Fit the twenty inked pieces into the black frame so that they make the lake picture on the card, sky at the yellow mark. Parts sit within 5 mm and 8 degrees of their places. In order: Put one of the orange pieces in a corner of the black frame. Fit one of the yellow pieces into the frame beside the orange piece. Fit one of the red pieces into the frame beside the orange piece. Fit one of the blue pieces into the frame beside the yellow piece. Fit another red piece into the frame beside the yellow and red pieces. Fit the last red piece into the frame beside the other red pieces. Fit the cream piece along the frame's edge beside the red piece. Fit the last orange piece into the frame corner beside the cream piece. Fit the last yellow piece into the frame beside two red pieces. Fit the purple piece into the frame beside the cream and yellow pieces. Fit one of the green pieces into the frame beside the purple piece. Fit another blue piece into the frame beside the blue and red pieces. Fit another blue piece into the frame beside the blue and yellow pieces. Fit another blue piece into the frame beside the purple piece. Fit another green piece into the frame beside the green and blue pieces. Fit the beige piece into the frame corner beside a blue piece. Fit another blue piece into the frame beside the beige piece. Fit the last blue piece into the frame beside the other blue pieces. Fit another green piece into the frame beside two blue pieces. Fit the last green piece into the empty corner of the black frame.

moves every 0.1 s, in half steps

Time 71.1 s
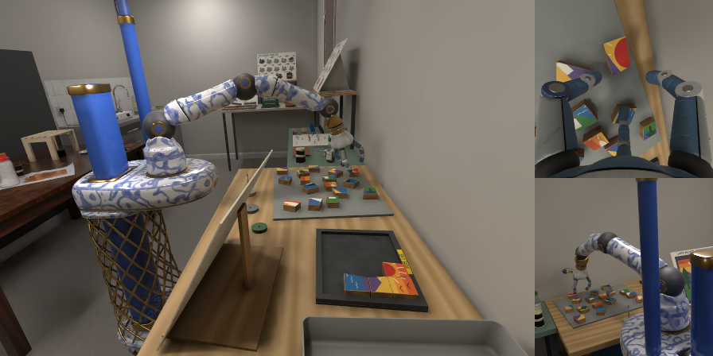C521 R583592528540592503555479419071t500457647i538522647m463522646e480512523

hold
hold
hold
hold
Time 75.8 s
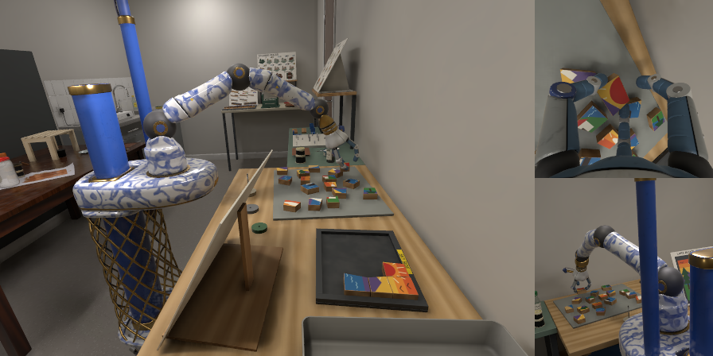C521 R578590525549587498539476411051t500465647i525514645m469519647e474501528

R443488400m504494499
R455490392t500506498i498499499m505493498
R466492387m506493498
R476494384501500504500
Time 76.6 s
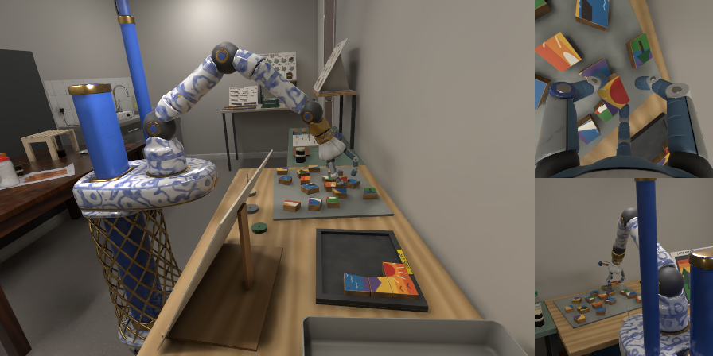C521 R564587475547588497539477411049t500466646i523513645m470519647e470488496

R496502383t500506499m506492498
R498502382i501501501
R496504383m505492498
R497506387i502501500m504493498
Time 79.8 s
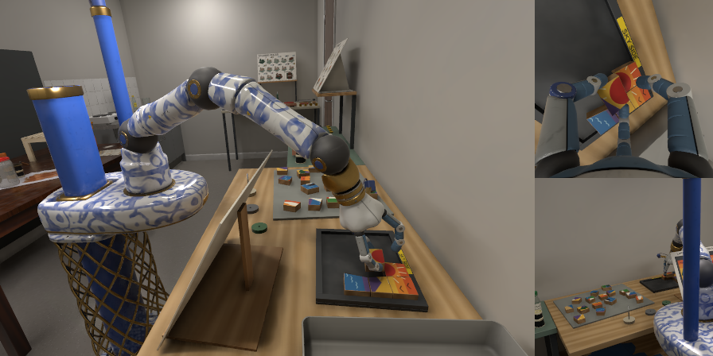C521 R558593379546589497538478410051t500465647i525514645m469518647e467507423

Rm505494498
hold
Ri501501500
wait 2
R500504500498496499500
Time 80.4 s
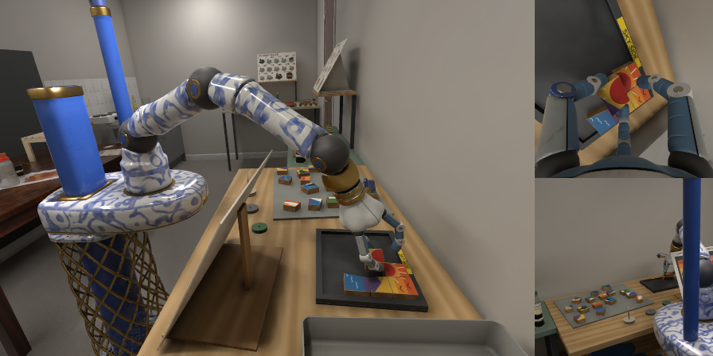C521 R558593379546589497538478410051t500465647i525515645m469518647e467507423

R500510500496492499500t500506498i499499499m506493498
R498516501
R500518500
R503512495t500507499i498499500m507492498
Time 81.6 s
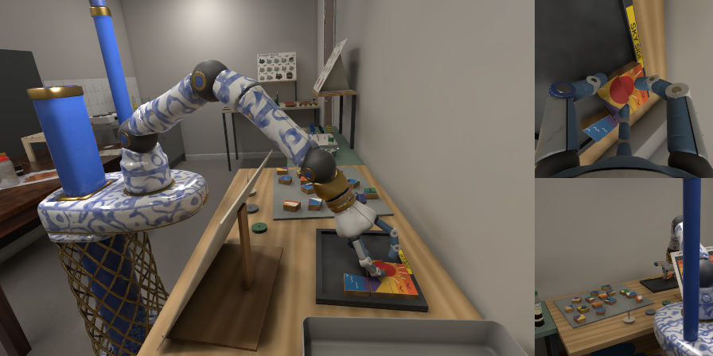C521 R559599379552583478539454420050t500464647i522513644m469519647e469503429

Rt500498500i502501500m498501500
Rt500498500i503502500m497501500
Rt500495500i507504501m494503500
Ri510506501m492503500
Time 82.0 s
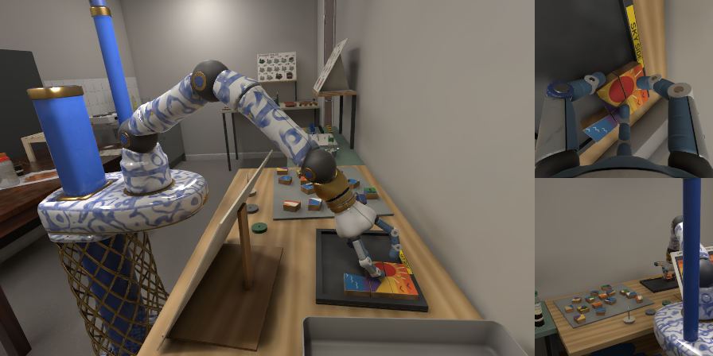C521 R559599379552583478539454420056t500461647i525515645m467520646e469503429

Ri509505502m492502501
R500498500i507503501m493501500
R500492500i504502501
R500484500m495500500
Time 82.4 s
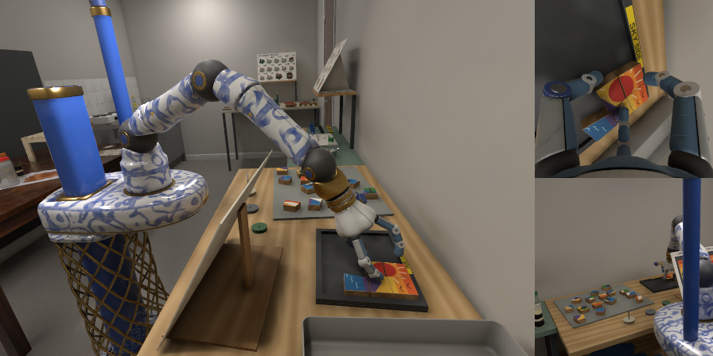C521 R559599379552583478539454420069t500458647i535520646m460522646e468503429

R501472504m501499500
R501464512t500504499i498499500
R501468537501504504500i497498500m505499500
R500476565502506508500t500504500m505499500
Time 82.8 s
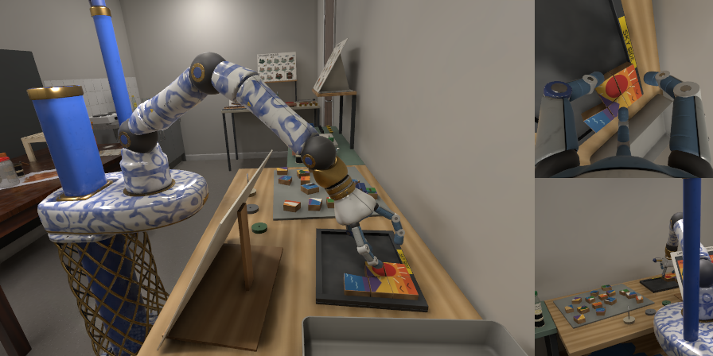C521 R559592383551583478538455419067t500461646i534520646m461522646e468498434

R501482587505510509500m505498500
R500484600506512513500m504498500
R501486610506514515500t500501500i498499500m501499500
R500488615506516515500t500499500i499500500m502498500
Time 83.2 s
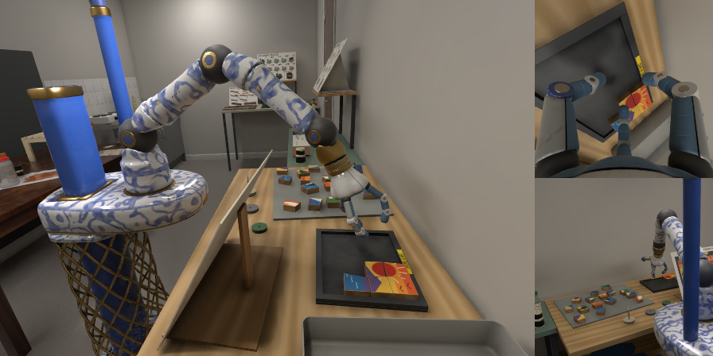C521 R558589405542588478535462414061t500463647i532519647m466520646e471493452

R500492615506516515500t500499500i500501500
R500494615506516515500i501500500m502499500
R501496616508514514500i501500500
R501496616508514514500
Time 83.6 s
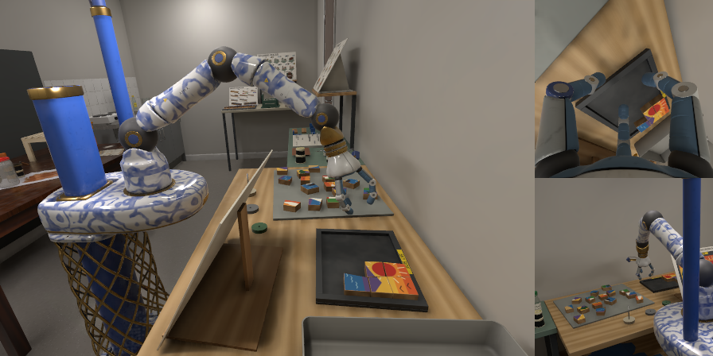C521 R558587430531593479528470409060t500462647i532519647m467519646e472494471

R500498615508516514500
R502498614508516514500
R502500612510514512500t500501500
R502500612512514511500
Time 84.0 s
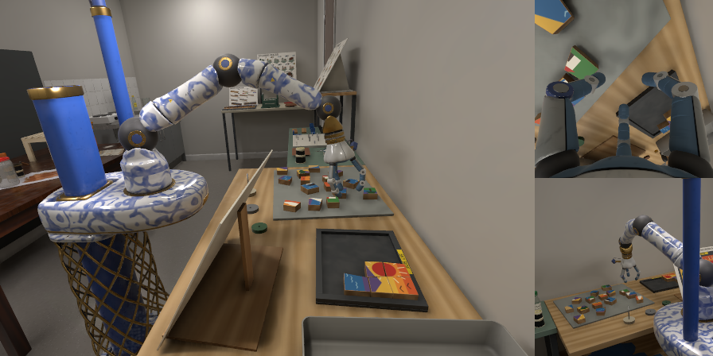C521 R558587456519597483519479404060t500462647i533519647m467519646e472498483

R500502613512514511500
R502504612512514511500
R501506610512516511500
R501508604512516511500
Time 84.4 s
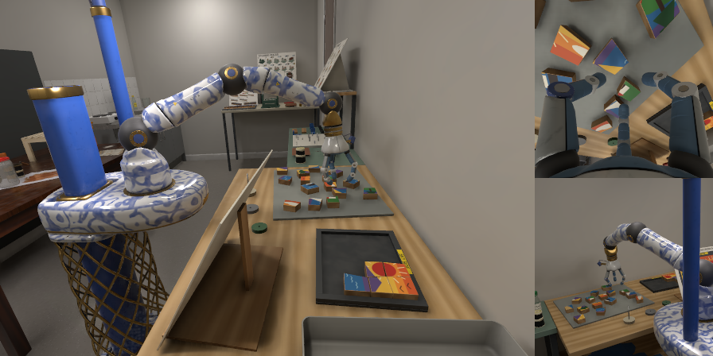C521 R558588482509599490509489401059t500463647i533519647m467519646e474505490

R500510592511514509500
R502512577513514509500
R501512560512512507500
R500514544510508505500
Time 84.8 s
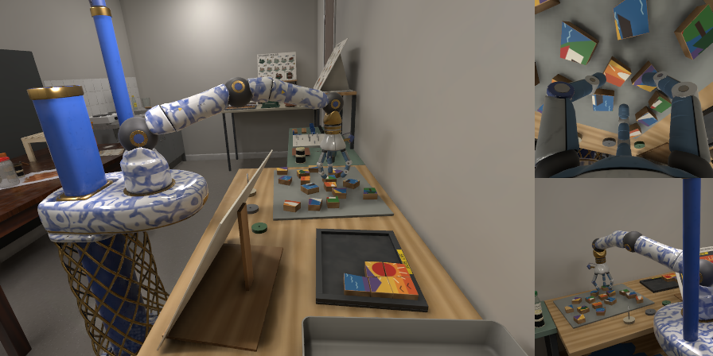C521 R558590500502600497499497400059t500463647i533519647m467519646e477515492

R501514525506506505500
R501510510
R501506504
R499502502502500499500
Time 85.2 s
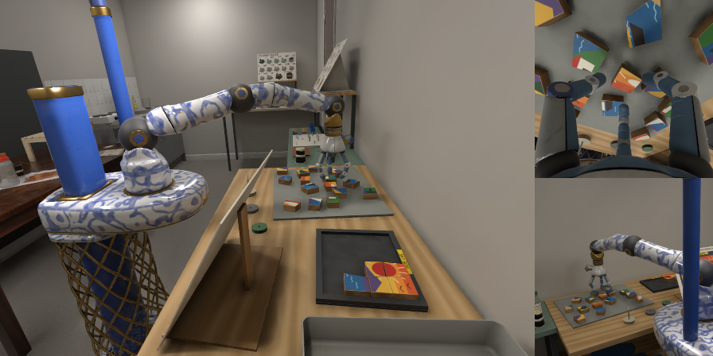C521 R558593504500600499497499400059t500463647i533519647m467519646e478520492

hold
hold
R497512497
R494526493501498498500
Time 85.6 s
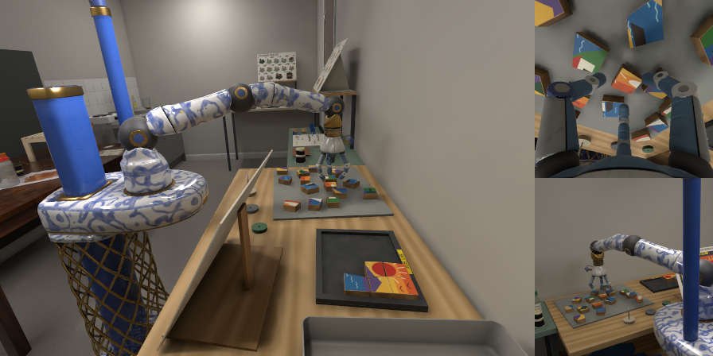C521 R557594504500600500497500400059t500463647i533519647m467519646e478519492

R494532495
R498530499499500498500t500503500i498499500m502499500
R500524500t500509500i493496500m507496500
R500514500t500512500i490494500m510494500
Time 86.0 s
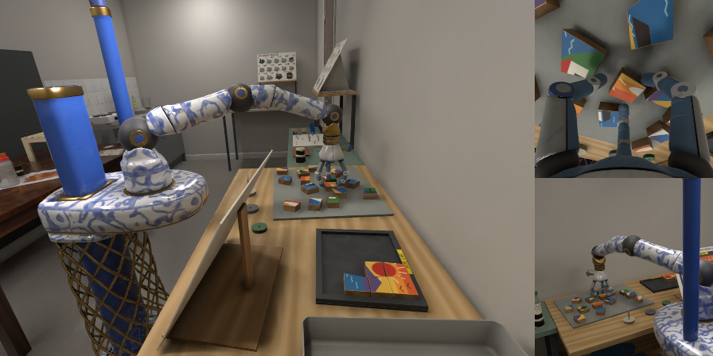C521 R557601503501600500497500400054t500466647i531517647m469518646e478520493

R499506498t500505500i491495500m509495500
Rt500505500i500501500m501499500
R500502500t500502499i496499498m504499498
Rt500505498i491496497m508496497
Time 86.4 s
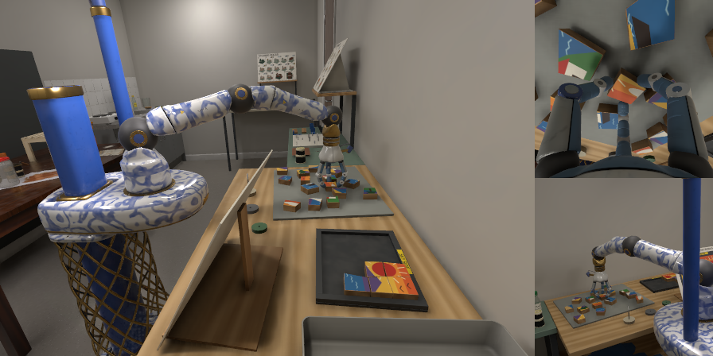C521 R557601503501600500497500400042t500474647i527515647m473514647e478520493

Rt500504498i491496497m509496497
hold
hold
R500490500
R500478500
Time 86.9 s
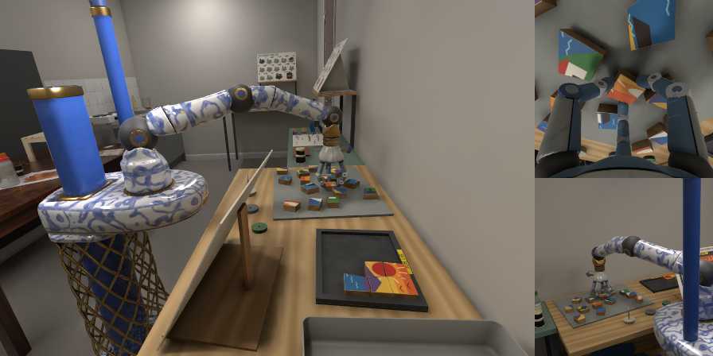C521 R557601503501600500497500400040t500476646i526514646m474514646e478520493

R499468496
R499460490
R496464464500494500500
R491472434500486500500
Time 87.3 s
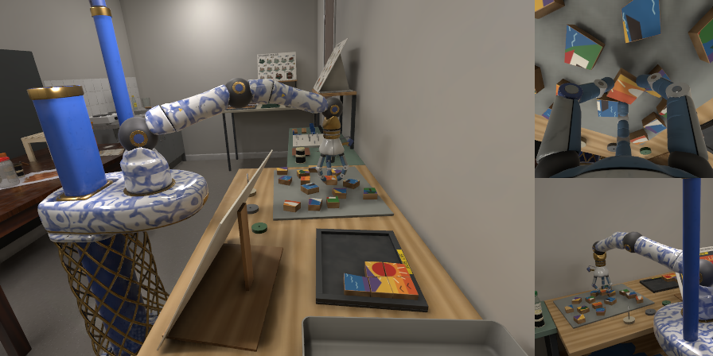C521 R557593499501600500499500400040t500476646i526514646m474514646e477514492

R486478408501478502500
R484482394501472502500
R483488386501468502500e495466456
R482492382499466502500
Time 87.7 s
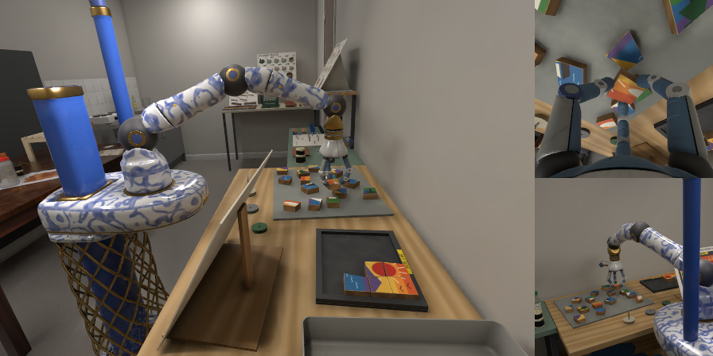C521 R553590476501600501520501402040t500476646i526514646m474514646e475504483

R484494380498468501500
R483494378500468500500m509498497
R484498380500466500500
R484500380499466502500
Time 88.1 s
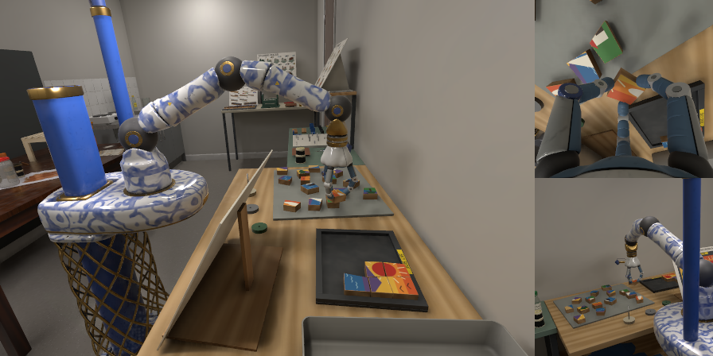C521 R550589449501600501544500410040t500476646i526514646m474514646e475500469

R484502380499466502500
R483504378500468500500
R482506382500468500500i491498497
R484508388500468500500
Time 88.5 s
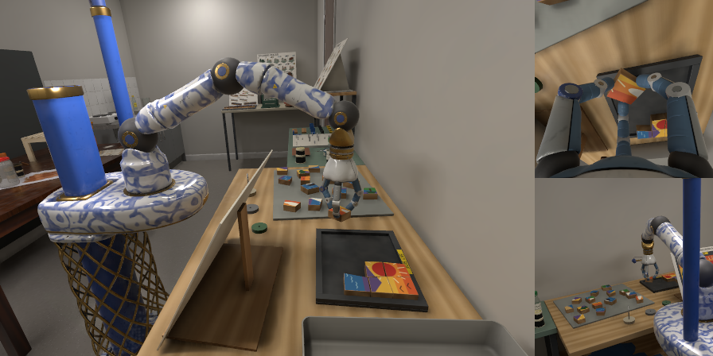C521 R546590422499600500565500424040t500476646i526513646m474514646e476502453

R486510402499466498500
R488514416498468499500
R492514436498474501500
R493516454500480500500
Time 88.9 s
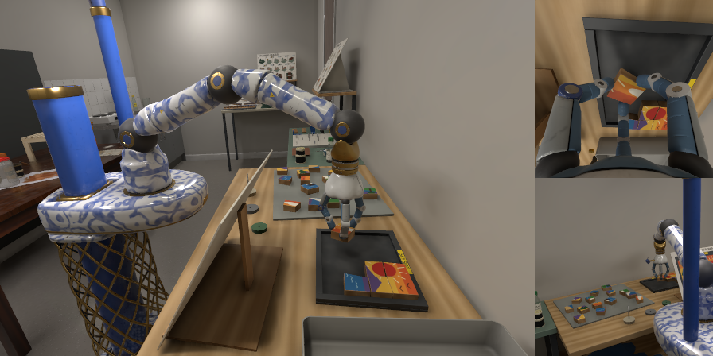C521 R543593403499600499581500442040t500476646i526514646m474514646e476507441

R496516472499486498500
R498518486
R499522496498498501500
R500524500
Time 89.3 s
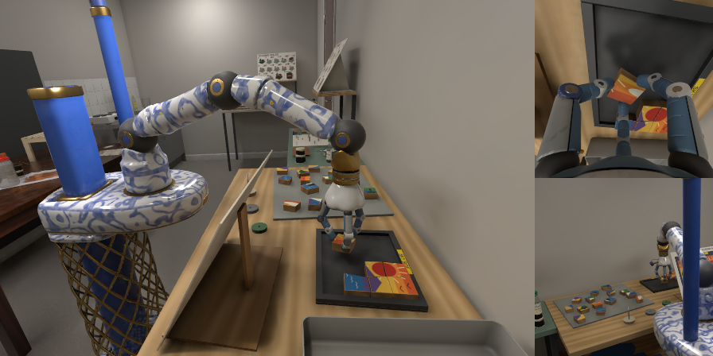C521 R542597399500600499585500448040t500476646i526514646m474514646e476510438

R500522500
R500520500
R500514500
R501510502t500502499i493498498m506498498
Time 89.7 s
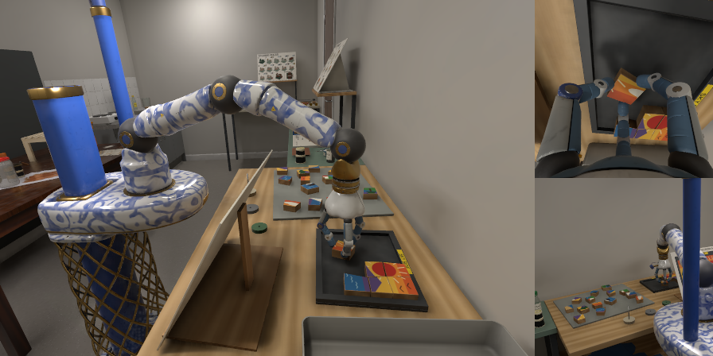C521 R543602399499600498585500448040t500476646i526514646m474514646e477513438

Rt500501500i498499500m502499500
R500498500t500499500i501500500m499500500
Rt500499500i501501500m499501500
Rt500498500i501501500m499501500
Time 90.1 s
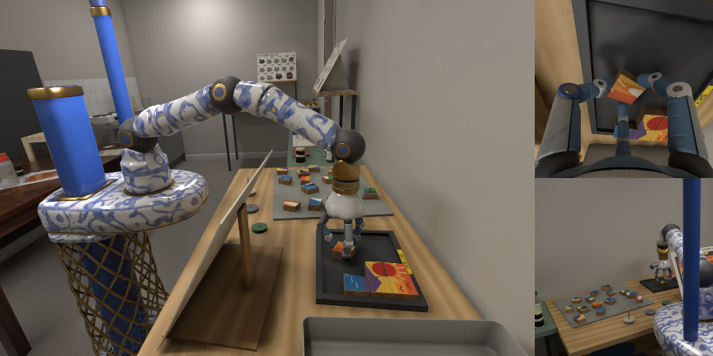C521 R543602399499600498585500448042t500475646i528514647m472514646e477513438

Rt500497500i502501500m498502500
Rt500492500i505503500m496503500
Rt500490501i506504500m494504500
Ri503503500m496503500
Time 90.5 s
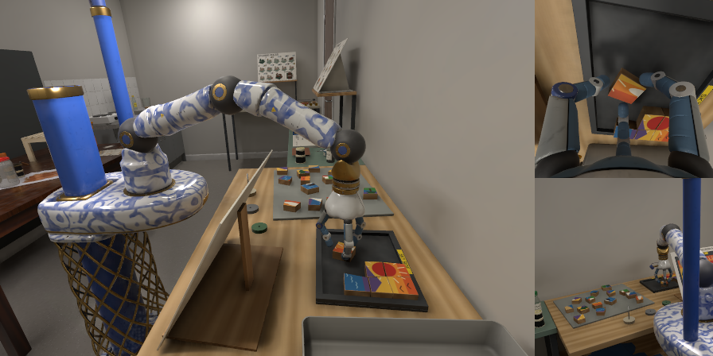C521 R543602399499600498585500448054t500467646i532517647m469517646e477513438

Rt500495500i501502500
Rt500498500i500501500m500501500
hold
R498496501
